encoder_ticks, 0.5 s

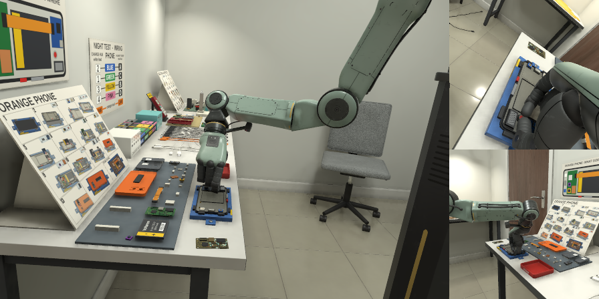R joints -38 13 77 36 -100 -102, 338 347 14, 0 0 -100, -81 59 0, 0, tips 23 44 128, 25 67 130, 8 54 76, -13 52 67. Torso joints 700. Base. Camera -387 771 376, 82 -50 -27, -50 -86 8
1615,2197,2930,2459,909,885,0,23,44,128,25,67,130,8,54,76,-13,52,67,700,0,0,2048

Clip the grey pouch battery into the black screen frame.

1613,2193,2982,2466,876,920,0,23,42,128,25,69,130,8,52,85,-13,49,75,700,0,0,2048
